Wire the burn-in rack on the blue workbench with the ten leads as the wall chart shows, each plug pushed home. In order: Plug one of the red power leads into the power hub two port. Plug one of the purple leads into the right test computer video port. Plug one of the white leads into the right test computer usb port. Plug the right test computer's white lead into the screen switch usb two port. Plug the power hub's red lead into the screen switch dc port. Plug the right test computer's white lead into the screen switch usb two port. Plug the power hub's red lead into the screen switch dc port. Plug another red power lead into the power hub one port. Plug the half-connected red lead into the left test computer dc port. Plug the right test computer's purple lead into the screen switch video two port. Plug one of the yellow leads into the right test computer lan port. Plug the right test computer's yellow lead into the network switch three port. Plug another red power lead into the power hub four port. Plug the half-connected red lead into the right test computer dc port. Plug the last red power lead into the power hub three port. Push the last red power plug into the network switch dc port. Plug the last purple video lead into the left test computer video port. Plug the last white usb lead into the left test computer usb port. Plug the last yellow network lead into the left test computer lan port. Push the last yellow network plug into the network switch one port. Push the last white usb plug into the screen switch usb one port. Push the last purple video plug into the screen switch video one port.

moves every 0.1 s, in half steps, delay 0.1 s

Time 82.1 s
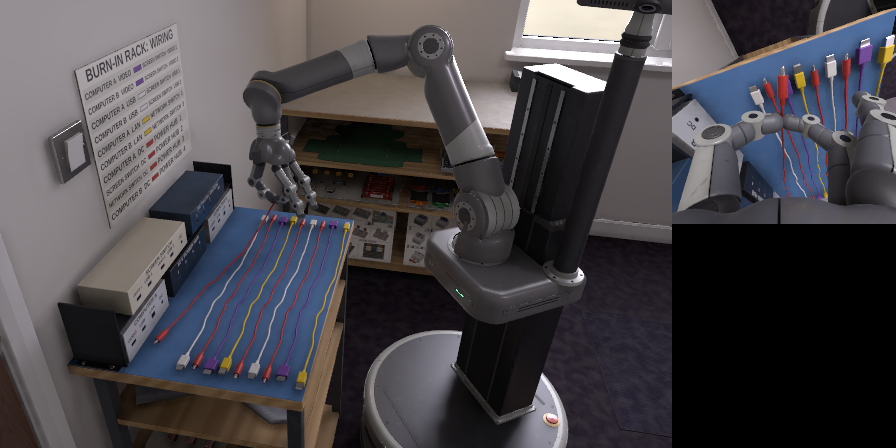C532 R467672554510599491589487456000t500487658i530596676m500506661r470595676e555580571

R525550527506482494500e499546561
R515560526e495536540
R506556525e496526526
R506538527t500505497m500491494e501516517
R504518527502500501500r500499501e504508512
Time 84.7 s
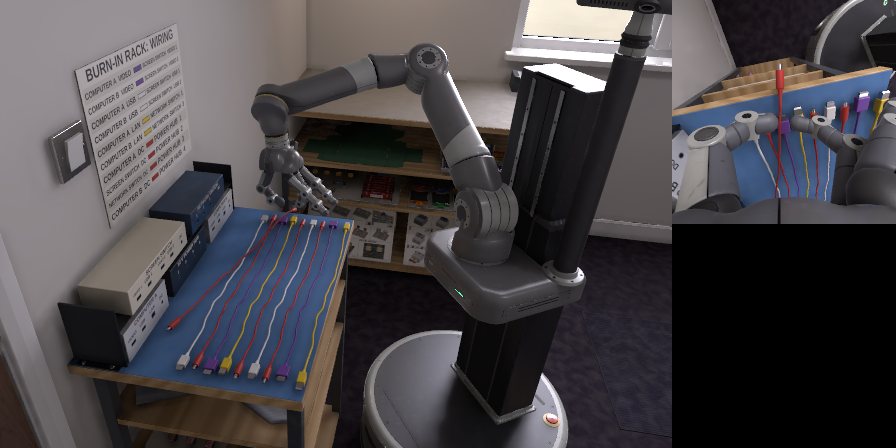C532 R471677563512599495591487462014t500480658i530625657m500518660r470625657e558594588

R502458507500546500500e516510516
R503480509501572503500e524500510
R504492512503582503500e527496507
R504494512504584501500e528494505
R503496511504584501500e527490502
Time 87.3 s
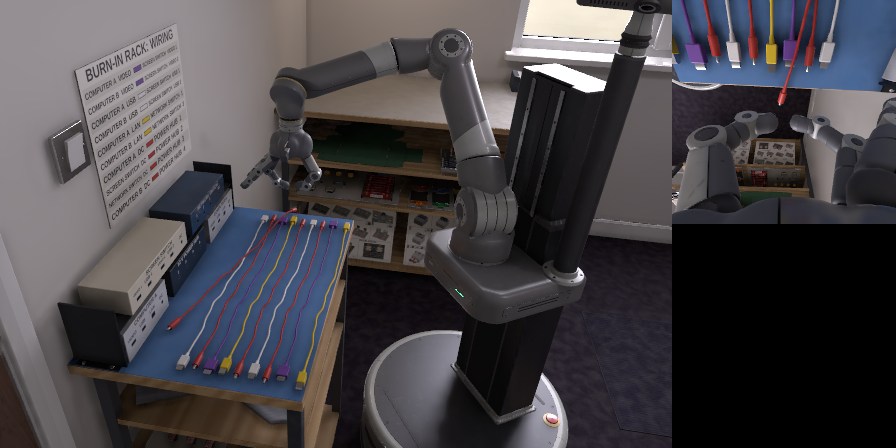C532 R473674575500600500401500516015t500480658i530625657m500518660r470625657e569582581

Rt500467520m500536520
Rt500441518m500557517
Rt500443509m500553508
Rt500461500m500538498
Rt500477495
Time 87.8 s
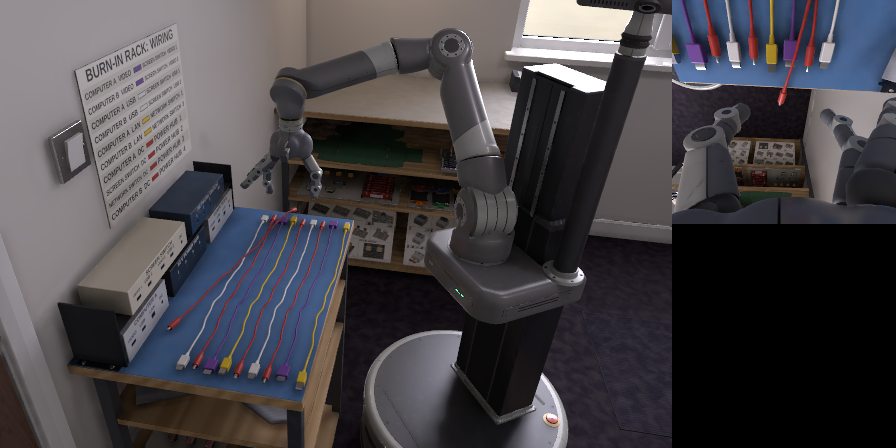C532 R473674575500600500401500516132t500422680i530625657m500578681r470625657e569582581

Rm500508498
hold
Rt500503499m500495500
R501502498502500501500t500511500m500488500
R501502498504500499500t500511500m500489500
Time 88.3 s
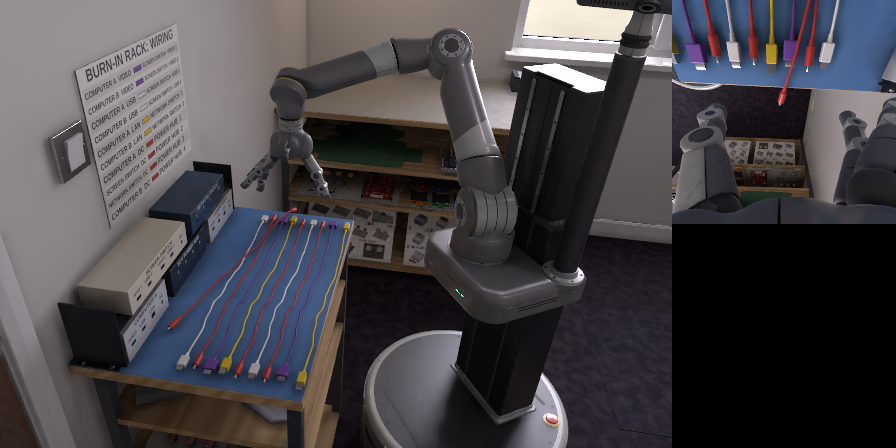C532 R473674575500600501401500516152t500411677i530625657m500586679r470625657e569582581

R501502498506500500500t500510499m500490499
R499504497508500501500t500508499m500490499
R501504496508502501500t500507499m500489499
R501504496511502499500t500506500m500488500
R501504496511500499500t500507500m500487500
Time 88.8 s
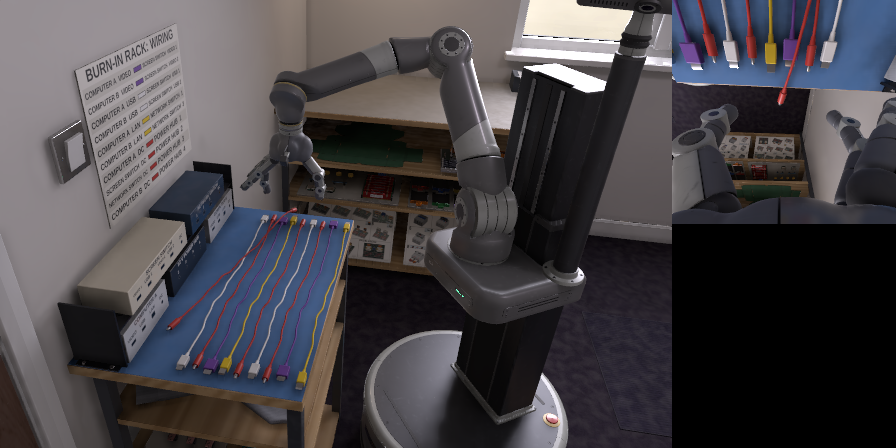C532 R474675574500600509401499517116t500426676i530625657m500566678r470625657e568580577

R499506496511500499500t500507500m500487500
R499506496513502500500t500508500m500488500
R500508494515502501500t500509500m500488500
R500508494515500499500t500509500m500488501e488494485
R501508496515502499500t500510500m500488500
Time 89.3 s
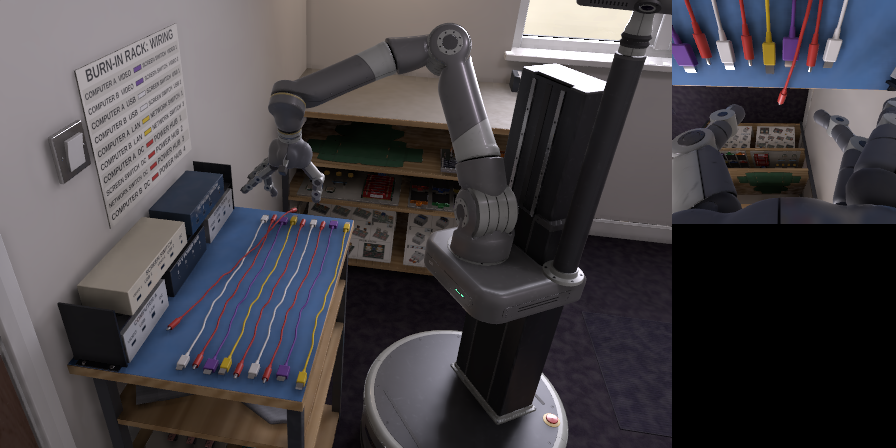C532 R474677573501598521402497518087t500437676i530625657m500547678r470625657e565578573

R501508496515502499500t500510500m500488500
R500506494515502499500t500510500m500488500
R500508494515502501500t500509500m500488500
R499508496513500500500t500511500m500488500
R499506496513500500500t500512500m500489500
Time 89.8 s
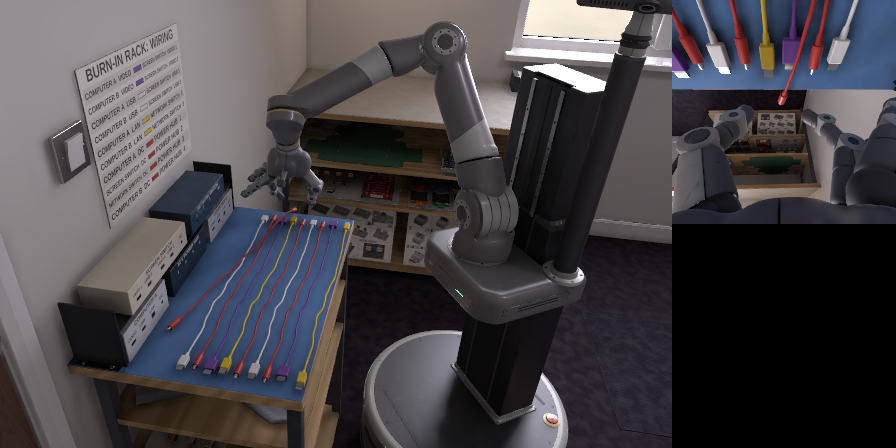C532 R474679572502594533402495519058t500449676i530625657m500531678r470625657e561576568

R499506496513502500500t500512500m500495500
R501504496511502499500t500512500m500496500
R501504496509502499500t500513500
R501504498509500499500t500513500
R501504498506500500500t500503499m500497499
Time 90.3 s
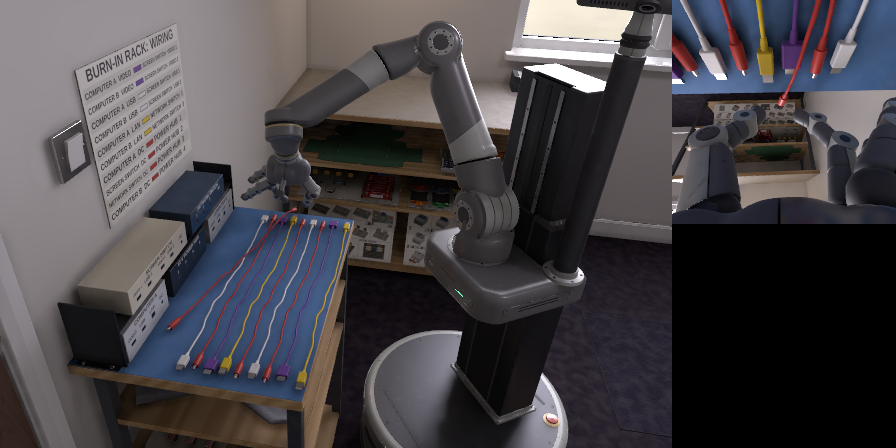C532 R474680572503591542402494520032t500467676i530625657m500522678r470625657e558575564

R501504498506500500500t500510497i500497503m500484494r500496503
R501502498506500500500t500506500i500500499m500501500r500499500
R499502497504502499500t500509498i500498501m500492497r500498502
R501502498t500501501i500501499m500508503r500502498
Rt500500501i500503497r500502499
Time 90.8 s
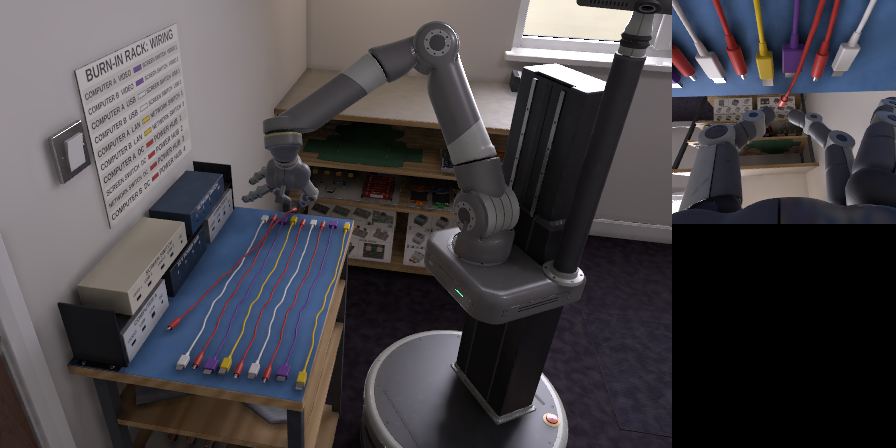C532 R474681571504588547402493521014t500477675i530620661m500514676r470623658e556575563

Ri500503497
Ri500505496
Ri500503497
hold
Ri500505496
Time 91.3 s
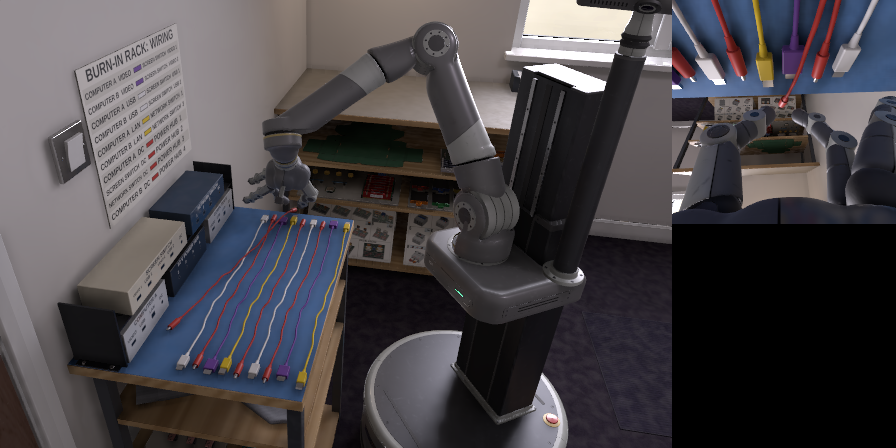C532 R474681571504588547402493521022t500476676i530619662m500521678r470625657e556575563

Ri500505496
hold
R500504500i500503497
R497516501497500501500
R497526501496498501500
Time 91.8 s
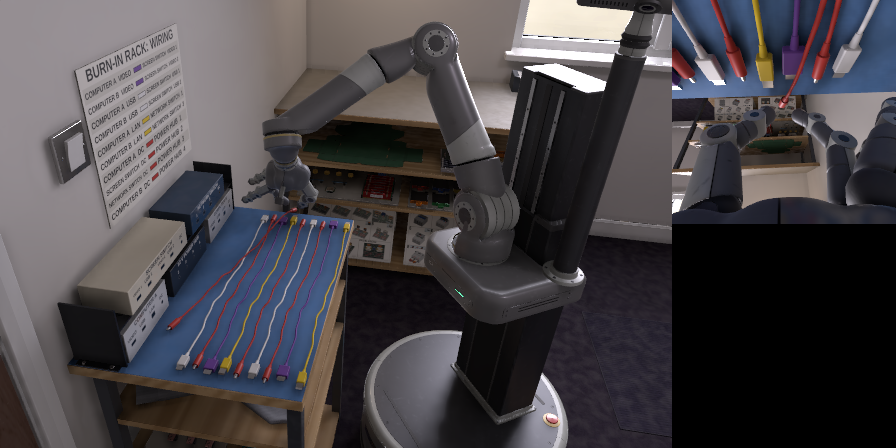C532 R474683571504589546402493521022t500476676i530624658m500521678r470625657e555576563

R497528501494498500500e494516523
R498524499
R500512500497500501500
R501504498
hold
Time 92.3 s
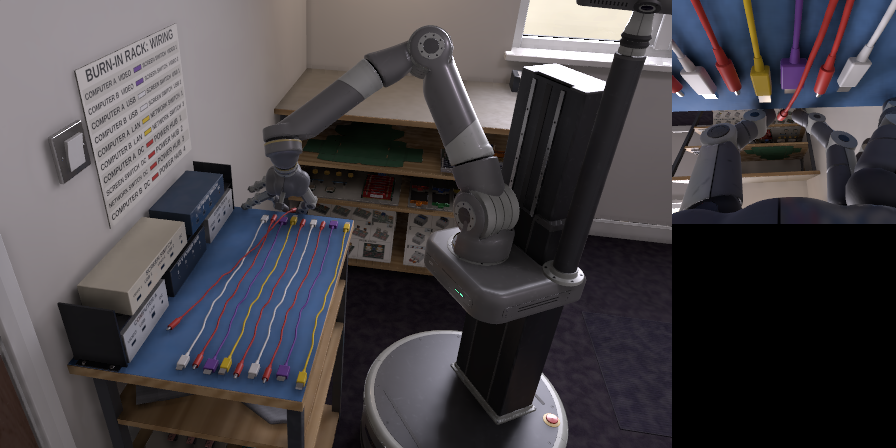C532 R473687572503590543402494520021t500477676i530624657m500521678r470625657e554578567

R499502497
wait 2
Rt500505500m500495500
hold
Rt500505500m500495500
Rt500506500m500495500
Rt500506500m500495500
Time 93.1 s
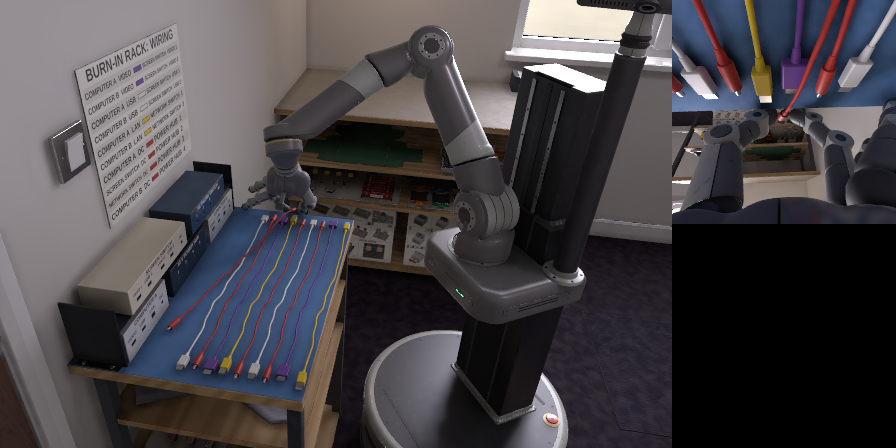C532 R474688572503590543402494520013t500480676i530624657m500516678r470625657e554578567

Rt500506500m500495500
Rt500510496i500498501m500486494r500499501
Rt500523488i500493506m500466480r500496503
Rt500535478i500492506m500451464r500492506
Rt500536478i500492506m500450463r500492506
